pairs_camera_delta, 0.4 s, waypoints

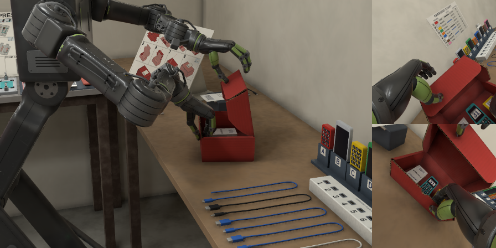R 43 38 1666, 1 93 36, 97 -9 22, 0, tips 17 43 122, 21 56 125, 5 53 124, -12 50 121, -28 53 109. L 150 -152 1681, 51 85 13, -80 42 43, 56, tips 15 -9 124, 21 -80 126, 4 -80 125, -12 -81 122, -28 -82 110. Base. Camera 1471, -1 -94 -35

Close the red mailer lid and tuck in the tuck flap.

R: position x=-3 y=+8 z=+2 rotation rx=+0.0 ry=-0.1 rz=+0.8 thumb thumb_x=+4 thumb_y=+34 thumb_z=-22 index index_x=-1 index_y=-22 index_z=-11 middle middle_x=+0 middle_y=-10 middle_z=-5 ring ring_x=+0 ring_y=-4 ring_z=-2 little little_x=+0 little_y=+0 little_z=+0 | L: position x=+11 y=+10 z=+7 rotation rx=+3.6 ry=-12.6 rz=+10.5 grip=-1 thumb thumb_x=-2 thumb_y=-1 thumb_z=+1 index index_x=+0 index_y=+0 index_z=+0 middle middle_x=+0 middle_y=+0 middle_z=+0 ring ring_x=+0 ring_y=+0 ring_z=+0 little little_x=+0 little_y=+0 little_z=+0 | base forward=+0 left=-1 turn_left=+0.0
